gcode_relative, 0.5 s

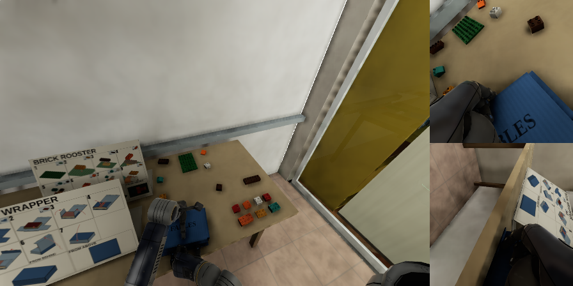R 308 94 776, 79 12 -60, -14 99 1, 51, tips 17 1 124, 15 90 126, 6 44 75, -10 40 66, -21 39 60. L 409 102 795, -22 -9 -97, -97 -4 22, 76, tips 15 18 121, 15 -103 125, 6 -44 75, -10 -40 66, -21 -39 60. Base. Camera 117 -7 1444, 79 -6 -61, -7 -100 0

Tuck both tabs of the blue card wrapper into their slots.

T1 G91 G1 X-1.2 Y-0.1 Z0.9 A0.0 B0.0 C0.0 S50.5
T1 M100 (thumb) 0.4 1.1 0.1
T1 M100 (index) 0.2 1.1 -1.0
T2 G91 G1 X-0.3 Y-0.2 Z-0.4 A0.0 B0.0 C0.0 S60.3
T2 M100 (thumb) 0.6 -5.9 0.7
T2 M100 (index) -0.1 -2.6 -1.1
